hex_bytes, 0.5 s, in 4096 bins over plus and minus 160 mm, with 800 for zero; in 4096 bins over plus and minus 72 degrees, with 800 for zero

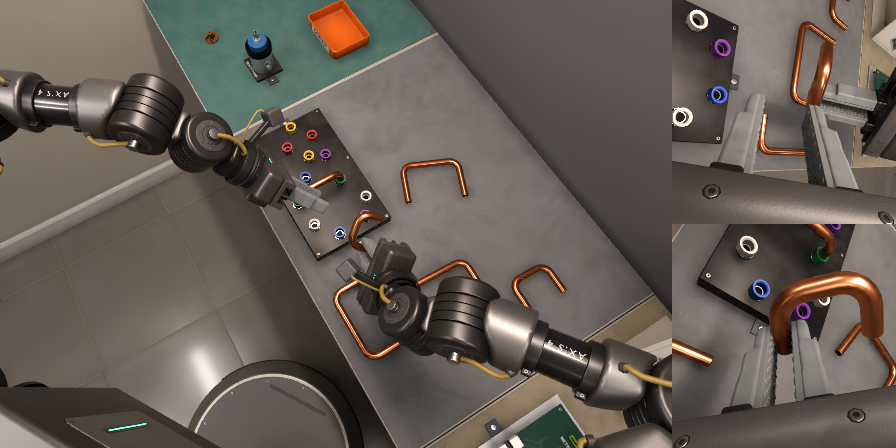R 40 759 225, -26 69 68, 33 -60 73, 13. L -44 702 295, 75 65 -14, 35 -57 -74, 30. Base. Camera 1745, -2 94 34, 100 2 0

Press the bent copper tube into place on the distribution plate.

8DF85886C7C48328D2FFF8058B28C677D8797E9BB1800800800
